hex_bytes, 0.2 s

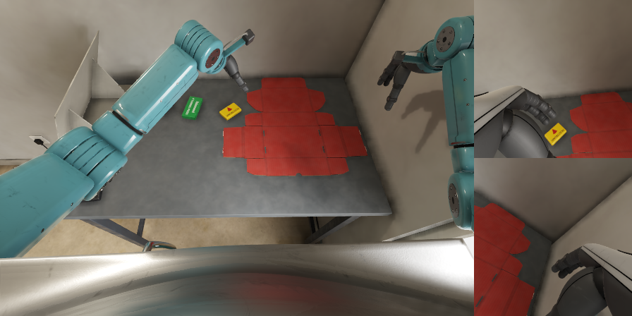R 404 438 461, -3 99 -11, 25 12 96, 94, tips 15 -8 124, 21 101 126, 4 101 125. L 5 429 505, 51 86 8, 35 -12 -93, 72, tips 15 -3 124, 21 -90 125, 4 -90 125. Base. Camera 1602, 0 86 50, 100 0 0

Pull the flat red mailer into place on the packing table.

7FD8158B98008008000658008008008008008008008008007A57E989C8008008003D8800800800800800800800800800800800800
